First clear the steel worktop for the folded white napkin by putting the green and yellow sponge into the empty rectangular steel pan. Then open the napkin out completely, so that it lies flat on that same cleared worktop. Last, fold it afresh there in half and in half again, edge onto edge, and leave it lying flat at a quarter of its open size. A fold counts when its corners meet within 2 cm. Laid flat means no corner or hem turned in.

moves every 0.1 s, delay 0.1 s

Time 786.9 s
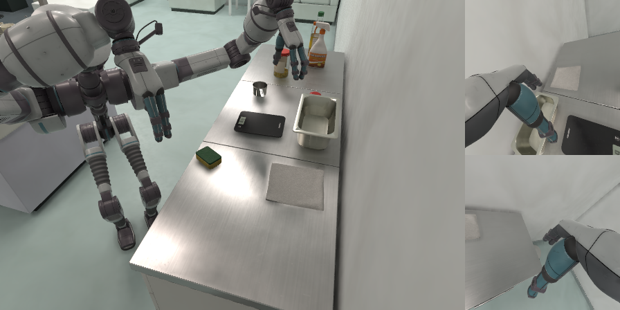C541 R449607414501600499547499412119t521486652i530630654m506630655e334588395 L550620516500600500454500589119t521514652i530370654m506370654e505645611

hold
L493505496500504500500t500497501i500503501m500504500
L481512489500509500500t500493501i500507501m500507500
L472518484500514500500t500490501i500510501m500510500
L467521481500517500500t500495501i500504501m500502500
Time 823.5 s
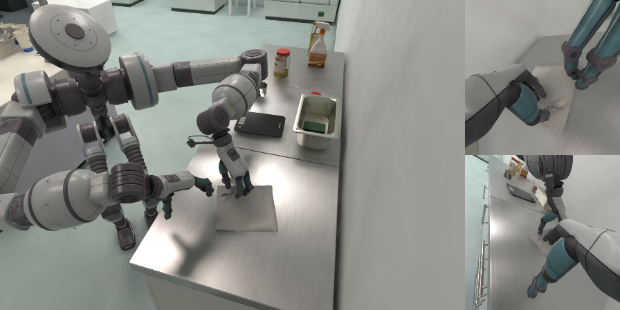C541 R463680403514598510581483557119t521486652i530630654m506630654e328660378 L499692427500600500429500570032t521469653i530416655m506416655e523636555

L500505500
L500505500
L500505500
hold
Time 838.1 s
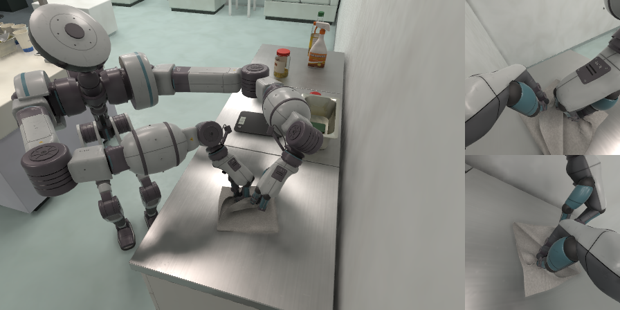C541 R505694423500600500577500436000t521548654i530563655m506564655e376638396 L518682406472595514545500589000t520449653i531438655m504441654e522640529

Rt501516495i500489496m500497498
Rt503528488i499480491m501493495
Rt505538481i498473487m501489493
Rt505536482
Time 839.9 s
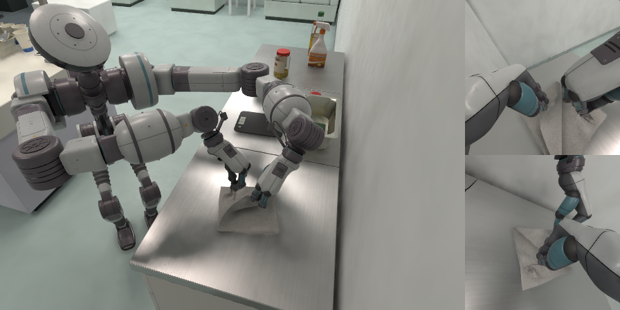C541 R501681426500600500577500436000t521552653i530565655m506560653e374631396 L518678405472595514545500589000t520449653i531438655m504441654e522638528

Rt500499499i500499499
Rt501500499m500501500
Rt501503499i500497499m500500499
R500500500t501505499i500497499
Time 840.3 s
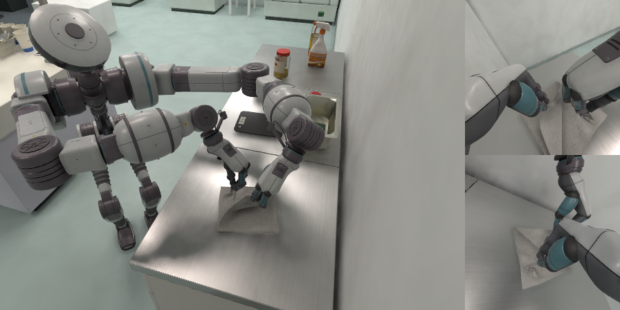C541 R501681426500600500577500436000t520551653i530565655m506564654e374631396 L518678405472595514545500589000t520449653i531438655m504441654e522638528

hold
Rt501502499i500498499
Rm500499500
Rt501502499
Rt501503499i500497499
hold
R499503500500501500500t501498500i500503500m500505500 L502502499500500501500
R498506499500502500500t501486501i500516502m500514502 L504505497
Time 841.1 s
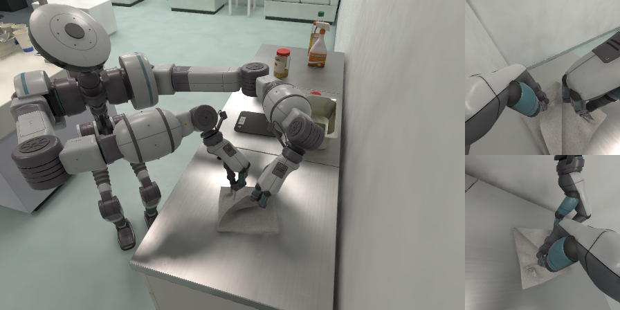C541 R501681426500600500577500436000t520551653i530565655m506564654e374631396 L518678405472595514545500589000t520449653i531438655m504441654e522638528

R498509498501503500500t501478501i501521501m500519501e501502500 L505507495501500502500
R498511497501504501500t500479500i500519500m500515500e500501500 L505507495
R499512497i499510498m500513499 L505506495501500501500
R501512498t500495500i499504499 L504506495501500501500
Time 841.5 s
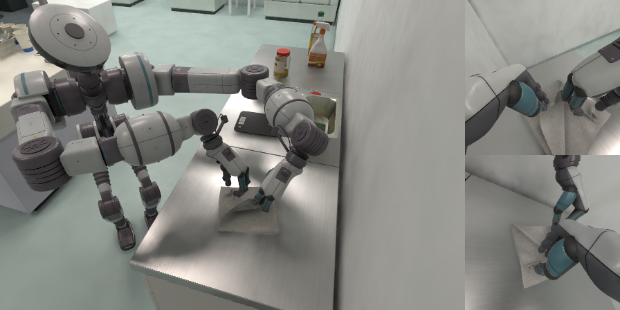C541 R500685425499600501574501432033t521530653i531586655m506582655e374632396 L520681404470594515545500589000t520449653i531438655m504441654e522640526

R502510498 L504506495501500502500
R502509498m500501500 L505507495501500502500
R502506498 L506507496
R501505499 L505506496501500501500
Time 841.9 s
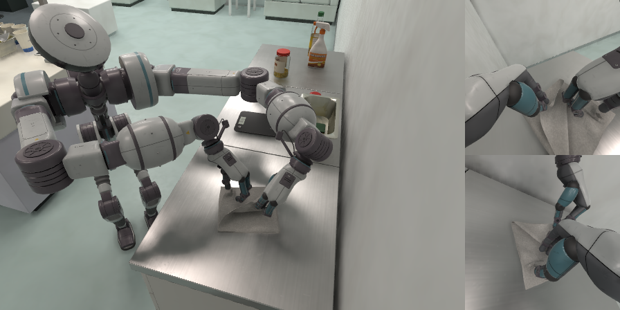C541 R501690425499600501574501432040t521528654i530588655m506589654e375634396 L522684402467593516545500589000t520449653i531438655m504441654e521641522

R500503499 L503503497
R500504500
R500504500 L500500500
R501504501
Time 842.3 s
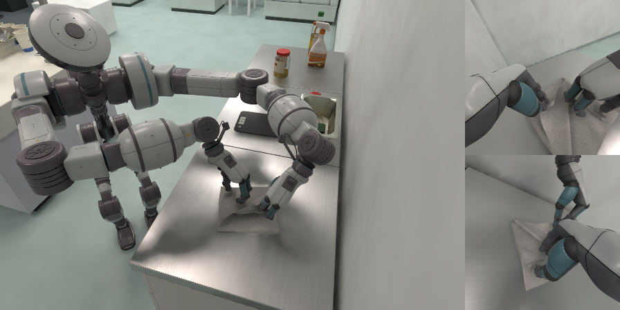C541 R501691424499600501574501432040t521528654i530588655m506588654e375635396 L523685401467593517545500589000t520449653i531437655m504441654e521641519

R500503500
R500504500
R500504500
R500503500
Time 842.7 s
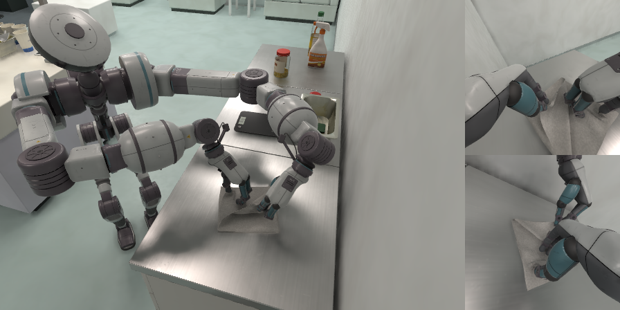C541 R501693424499600501574501432040t521528654i530588655m506588654e375637396 L523685401467593517545500589000t520449653i531438655m504441654e521641519

hold
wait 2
R501501499t501505500i500496500m500497500
R502501498t501508500i500493500m500494500
R502500498i500490500m500491500
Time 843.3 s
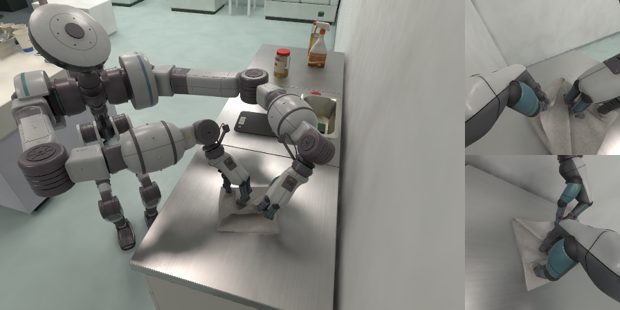C541 R502694424499600501574501432036t521530654i530586655m506587654e375637396 L523685401467593517545500589000t520449653i531437655m504441654e521641519

R502500498t500505500i500494500m500495500
R502500498t500505500i500494500m500495500
R502501498t500500499i500498500m500499500
R502501499t501513496i500490497m500495498
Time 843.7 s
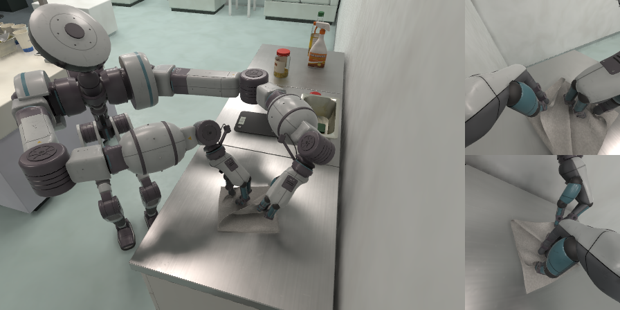C541 R503694423499600501573501432021t522537654i530578655m506579654e376637396 L523685401467593517545500589000t520449653i531437655m504441654e521641519

R502500498t502525492i500483494m500491497
R502500498t503528490i499481493m500490497
R502500498t502518493i499489496e501496501
Rt501508497i500493498m500498500
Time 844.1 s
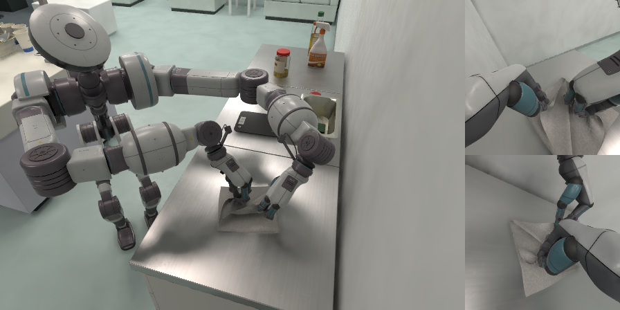C541 R503694422499600501574501432000t522554648i529567651m506570651e376638396 L523685401467593517545500589000t520449653i531437655m504441654e521641519

Rt501502500i500496499m500501501
Rt501498502i500497500m500502502
Rt501496502i500499500
Rt501496502i500500501m500502501
Rt500496502m500501501
